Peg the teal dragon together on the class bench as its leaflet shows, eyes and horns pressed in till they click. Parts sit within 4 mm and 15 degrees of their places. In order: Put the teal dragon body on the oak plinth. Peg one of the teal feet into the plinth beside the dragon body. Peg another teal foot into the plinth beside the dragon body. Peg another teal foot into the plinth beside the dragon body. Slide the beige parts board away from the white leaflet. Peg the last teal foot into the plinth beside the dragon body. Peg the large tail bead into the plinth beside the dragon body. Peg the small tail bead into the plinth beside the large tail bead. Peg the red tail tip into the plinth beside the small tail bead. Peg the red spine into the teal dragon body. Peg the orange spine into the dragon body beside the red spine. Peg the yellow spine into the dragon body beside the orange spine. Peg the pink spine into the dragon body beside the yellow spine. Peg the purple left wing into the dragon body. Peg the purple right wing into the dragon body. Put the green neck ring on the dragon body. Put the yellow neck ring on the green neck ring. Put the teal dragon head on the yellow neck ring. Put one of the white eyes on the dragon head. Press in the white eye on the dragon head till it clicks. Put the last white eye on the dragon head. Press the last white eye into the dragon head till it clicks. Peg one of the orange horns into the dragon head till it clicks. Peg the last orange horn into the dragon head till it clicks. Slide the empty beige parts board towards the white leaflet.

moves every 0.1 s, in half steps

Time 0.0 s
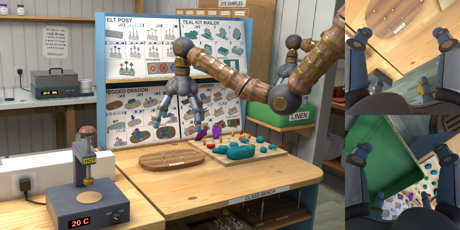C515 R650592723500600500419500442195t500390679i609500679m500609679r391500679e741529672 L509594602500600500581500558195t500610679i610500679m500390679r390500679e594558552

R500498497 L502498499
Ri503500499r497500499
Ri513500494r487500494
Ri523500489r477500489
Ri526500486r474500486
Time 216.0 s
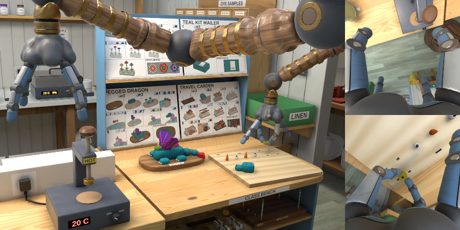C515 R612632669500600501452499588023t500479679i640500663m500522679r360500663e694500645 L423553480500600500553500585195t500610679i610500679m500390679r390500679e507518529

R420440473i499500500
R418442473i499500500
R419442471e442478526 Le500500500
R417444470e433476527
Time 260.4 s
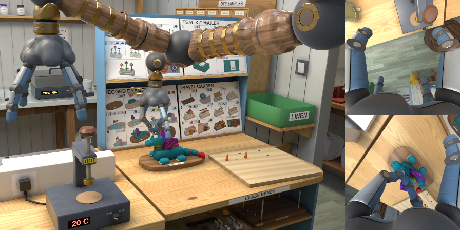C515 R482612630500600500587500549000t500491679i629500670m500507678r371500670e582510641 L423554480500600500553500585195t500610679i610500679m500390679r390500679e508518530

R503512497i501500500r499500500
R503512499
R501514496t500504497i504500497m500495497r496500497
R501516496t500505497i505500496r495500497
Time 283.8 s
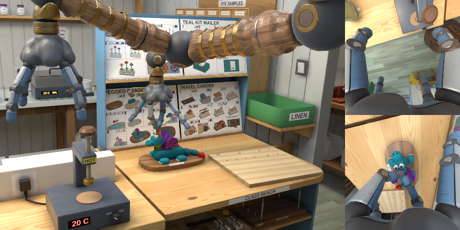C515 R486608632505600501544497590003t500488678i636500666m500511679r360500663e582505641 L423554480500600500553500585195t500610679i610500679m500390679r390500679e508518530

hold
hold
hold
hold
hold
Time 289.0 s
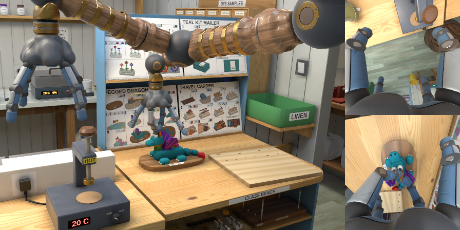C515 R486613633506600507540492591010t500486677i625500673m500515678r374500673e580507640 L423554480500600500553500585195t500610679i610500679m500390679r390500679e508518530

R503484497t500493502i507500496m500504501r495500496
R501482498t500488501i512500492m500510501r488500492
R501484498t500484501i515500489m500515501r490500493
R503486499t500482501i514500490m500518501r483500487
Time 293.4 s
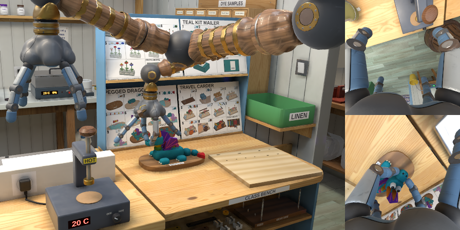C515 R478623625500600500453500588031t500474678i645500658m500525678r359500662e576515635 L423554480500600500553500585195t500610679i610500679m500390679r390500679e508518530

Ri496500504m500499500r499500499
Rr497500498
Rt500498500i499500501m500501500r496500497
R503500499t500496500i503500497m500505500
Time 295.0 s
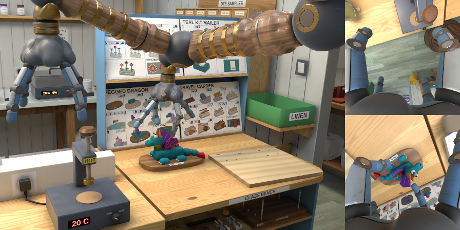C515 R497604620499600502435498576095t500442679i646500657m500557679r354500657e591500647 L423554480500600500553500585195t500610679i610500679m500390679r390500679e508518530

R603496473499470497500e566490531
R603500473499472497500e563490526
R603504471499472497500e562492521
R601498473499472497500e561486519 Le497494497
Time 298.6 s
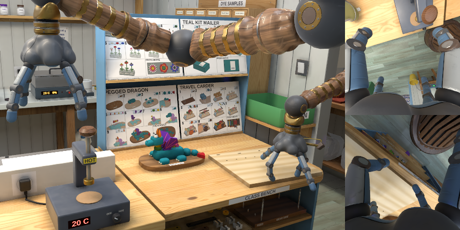C515 R614643591499600503409500459100t500440679i646500657m500560679r354500657e703534631 L423554480500600500553500585195t500610679i610500679m500390679r390500679e508518529

R501518496e523544459
R501522496e530554444
R503520499e528550442
R497512503e508526473
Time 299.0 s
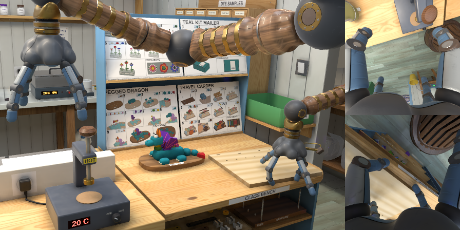C515 R614647591498600503409499459100t500440679i646500657m500560679r354500657e710544619 L423553480500600500553500585195t500610679i610500679m500390679r390500679e508518529

R495504511e488498513
R492500520e473476540
R490498526e464462554
R488498532500498500500e460458555
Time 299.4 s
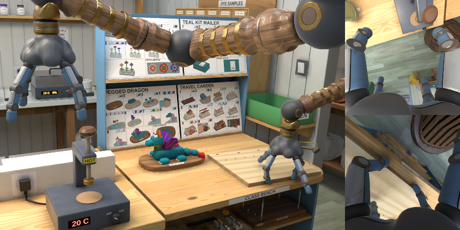C515 R612648596499600503409500459100t500440679i646500657m501560679r354500657e705540626 L423554480500600500553500585195t500610679i610500679m500390679r390500679e508518529

R488498538e468466542
R486498544502496501500
R483498547
R482498553
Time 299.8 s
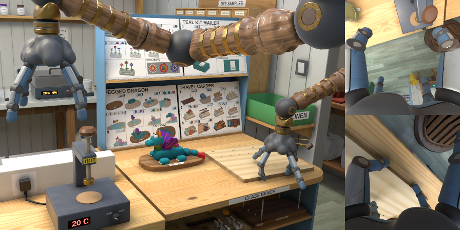C515 R609648606499600503409500458100t500440679i646500657m500560679r354500657e700534633 L423554480500600500553500585195t500610679i610500679m500390679r390500679e508518530

R481498555500496500500
R483498555
R482498553502496501500
R482498553m499500500
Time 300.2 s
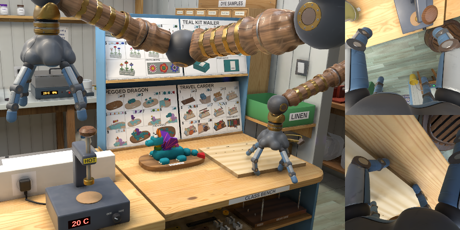C515 R605648618499600503410500456100t500440679i646500657m500560679r354500657e696530637 L423554480500600500553500585195t500610679i610500679m500390679r390500679e508518529

R483498553501496503500
R483496553t500500499
R482498553500496500500
R482498553e486504506
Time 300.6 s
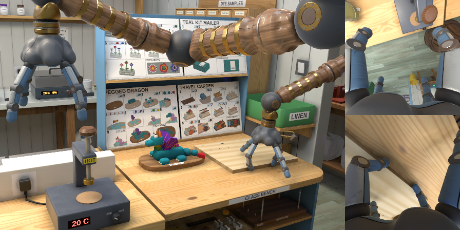C515 R601648630499600502411500454100t500440678i646500657m500560679r354500657e692526641 L423554480500600500553500585195t500610679i610500679m500390679r390500679e508518529

R484496552502498501500e491508501
R486496544502498501500m499500500e487498509
R486498538502496501500e482496511
R488498532t500500501m498500500
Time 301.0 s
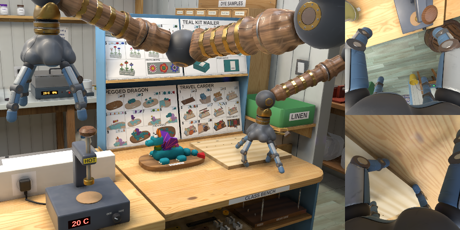C515 R598648640498600503412500452100t500440678i646500657m500560679r354500657e690527642 L423554480500600500553500585195t500610679i610500679m500390679r390500679e508518529

R492498527
R493498521
R495498515
R498498508
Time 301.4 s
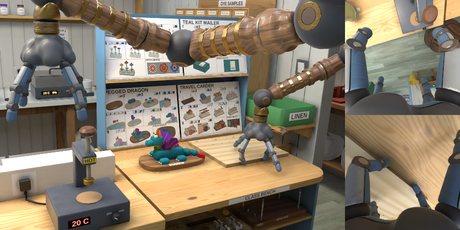C515 R596648644498600503412500452100t500441679i646500657m500560679r354500657e689526643 L423554480500600500553500585195t500610679i610500679m500390679r390500679e508518529

hold
hold
R505486489
R510472480
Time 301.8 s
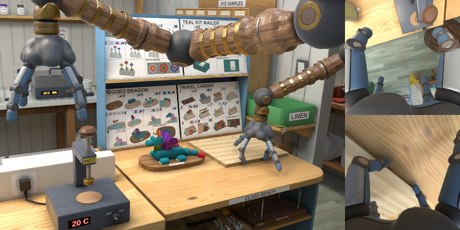C515 R597646643498600503412500452100t500440679i646500657m499560679r354500657e689525643 L423554480500600500553500585195t500610679i610500679m500390679r390500679e508518529

R510452480m500500499
R509434486m501500500
R508420488
R507414485
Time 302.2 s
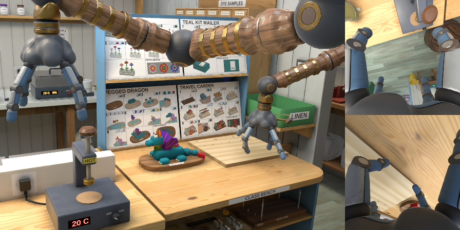C515 R599631640498600503412500452100t500440679i646500657m499560679r354500657e694517643 L423554480500600500553500585195t500610679i610500679m500390679r390500679e508518529

R507410483
R507412483e508436507
R507420485e505442506
R505430489
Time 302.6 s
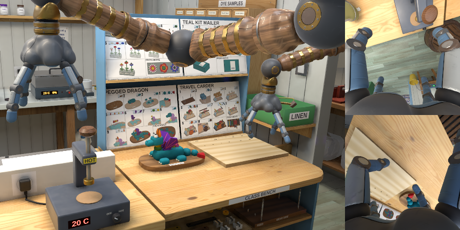C515 R600613637498600504412500452100t500440679i646500657m500560679r354500657e697504643 L423554480500600500553500585195t500610679i610500679m500390679r390500679e508518529

R505444491
R505458491
R502478492
hold
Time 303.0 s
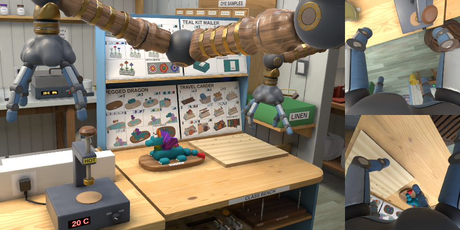C515 R601605636498600503412500452100t500440679i646500657m500560679r354500657e699498642 L423554480500600500553500585195t500610679i610500679m500390679r390500679e508518529

R499498497
hold
hold
hold
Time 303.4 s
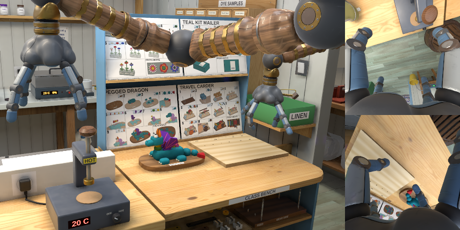C515 R600605637498600503412500452100t500440679i646500657m500560679r354500657e699498642 L423554480500600500553500585195t500610679i610500679m500390679r390500679e508518529

hold
hold
hold
hold
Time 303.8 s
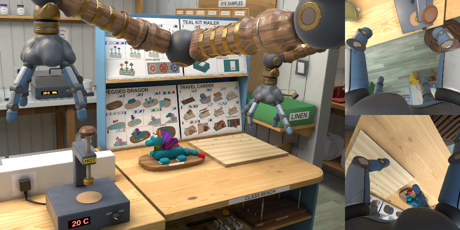C515 R600605637498600503412500452100t500440679i646500657m500560679r354500657e699498642 L423554480500600500553500585195t500610679i610500679m500390679r390500679e508518529

hold
hold
hold
hold
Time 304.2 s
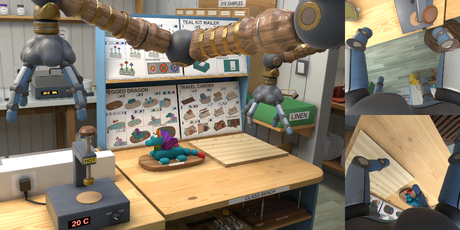C515 R600605637498600503412500452100t500440679i646500657m500560679r354500657e699498642 L423554480500600500553500585195t500610679i610500679m500390679r390500679e508518529

done
